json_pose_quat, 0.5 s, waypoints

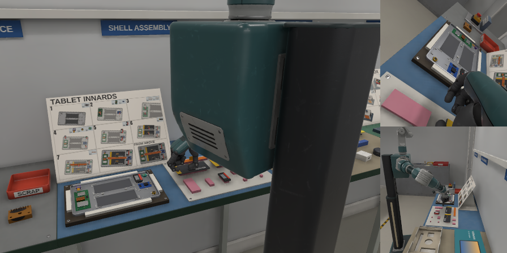R 426 -145 39, -2 1 -100, 25 97 0, 17, tips 17 24 106, 17 70 107, 6 44 74, -10 40 66, -21 39 59. Base. Camera -290 382 530, 74 -57 -35, -61 -79 0
{"arm": {"position": [0.426, -0.145, 0.039], "rotation": [0.009, -0.127, -0.992, -0.003], "gripper": 0.017, "thumb": [0.017, 0.024, 0.106], "index": [0.017, 0.070, 0.107], "middle": [0.006, 0.044, 0.074], "ring": [-0.010, 0.040, 0.066], "little": [-0.021, 0.039, 0.059]}, "base": [0.000, 0.000, 0.000]}

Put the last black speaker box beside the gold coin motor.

{"arm": {"position": [0.353, -0.255, 0.034], "rotation": [-0.001, -0.127, -0.992, 0.001], "gripper": 0.018, "middle": [0.006, 0.044, 0.073]}}
